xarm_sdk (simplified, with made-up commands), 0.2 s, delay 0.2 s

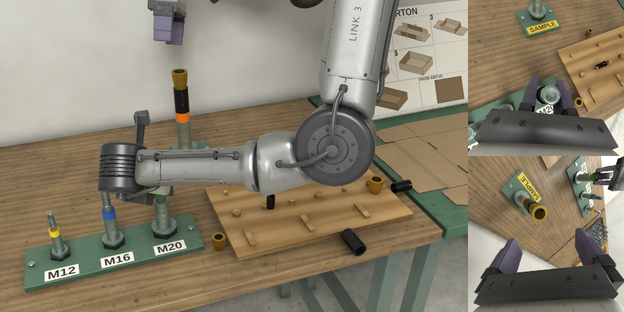R 480 -1 301, -8 41 -91, -25 87 41, 94. L 354 285 132, 12 -74 -67, -99 -16 0, 28. Base. Camera -68 915 672, 33 -77 -55, -92 -39 -1
right.set_servo_cartesian([480.4, -0.7, 300.8, 155.5, 2.0, -164.7])
right.set_gripper_position(850)
left.set_servo_cartesian([354.4, 285.0, 131.6, -180.0, -48.2, -80.9])
left.set_gripper_position(252)
base.move(0.0, 0.0, 0.0)

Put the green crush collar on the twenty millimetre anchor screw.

right.set_servo_cartesian([480.5, -0.7, 300.8, 155.5, 2.0, -164.7])
left.set_servo_cartesian([354.4, 285.0, 119.6, -179.9, -48.2, -81.0])
left.set_gripper_position(361)
